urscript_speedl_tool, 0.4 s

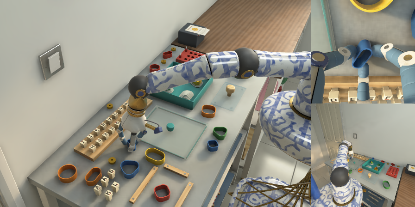R -77 845 797, -15 99 -3, -81 -14 -56, 25, tips 0 -20 147, 18 11 147, -17 11 147. Base. Camera 864, 1 64 77, 100 -2 0

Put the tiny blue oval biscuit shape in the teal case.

speedl(in_tool([-0.010, -0.007, -0.064, 0.01, -0.01, 0.08]), a=5)
rq_move(241)
set_thumb([0.000, 0.007, -0.004])
set_index([-0.004, -0.003, -0.004])
set_middle([0.005, -0.004, -0.002])
set_base([0.000, 0.000, 0.000])
